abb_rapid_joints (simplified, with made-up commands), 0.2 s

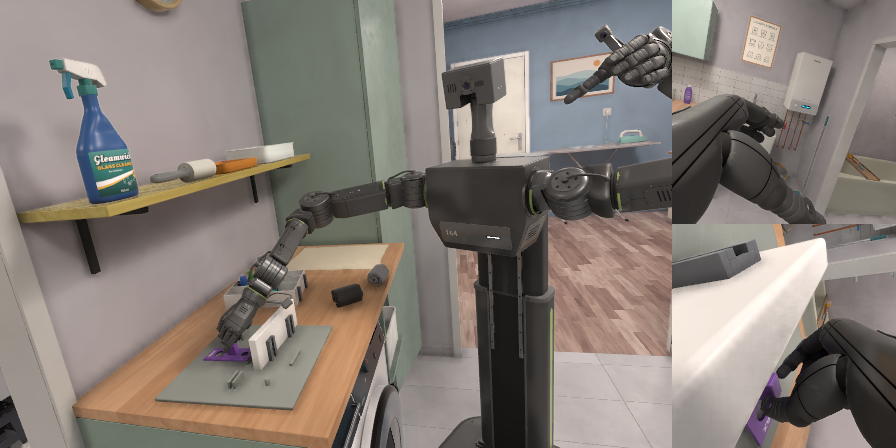R joints 86 50 -107 76 46 -36 15, 677 -362 45, 28 -51 -82, 87 49 -1, 11, tips 13 23 105, 13 57 105, 5 37 62, -8 34 55, -18 33 50. L joints 45 97 11 125 80 -63 98, 413 329 543, 74 -54 -40, -67 -66 -34, 81, tips 13 10 103, 18 -89 104, 3 -89 105, -11 -90 102, -24 -88 86. Torso joints 761. Base. Camera 1039 483 521, -65 -72 -23, -72 69 -12
T_ROB_R: MoveAbsJ [86.4,49.7,-107.4,76.2,46.0,-36.0,14.9], v10, fine, tool0;
T_ROB_R: g_MoveTo 11.1;
T_ROB_R: Set_thumb [12.9,23.1,104.6];
T_ROB_R: Set_index [13.0,56.9,105.1];
T_ROB_R: Set_middle [4.9,36.7,61.8];
T_ROB_R: Set_ring [-8.3,33.6,55.4];
T_ROB_R: Set_little [-17.6,32.9,50.0];
T_ROB_L: MoveAbsJ [45.2,97.3,11.1,125.0,80.0,-63.2,98.5], v10, fine, tool0;
T_ROB_L: g_MoveTo 80.6;
T_ROB_L: Set_thumb [12.7,10.3,103.3];
T_ROB_L: Set_index [17.8,-89.0,104.3];
T_ROB_L: Set_middle [3.3,-89.5,105.3];
T_ROB_L: Set_ring [-10.6,-90.1,102.1];
T_ROB_L: Set_little [-23.7,-87.9,85.8];
Set_torso [760.6];
Set_base [0.0,0.0,0.0];

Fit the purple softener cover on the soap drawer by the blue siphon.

T_ROB_R: MoveAbsJ [85.5,49.4,-107.3,75.8,45.2,-35.5,15.6], v30, fine, tool0;
T_ROB_R: g_MoveTo 5.8;
T_ROB_R: Set_thumb [12.9,27.1,104.6];
T_ROB_R: Set_index [13.0,52.9,105.1];
T_ROB_R: Set_middle [4.8,36.8,62.0];
T_ROB_R: Set_ring [-8.3,33.6,55.3];
T_ROB_R: Set_little [-17.6,33.1,50.5];
Set_base [-0.2,0.0,0.0];
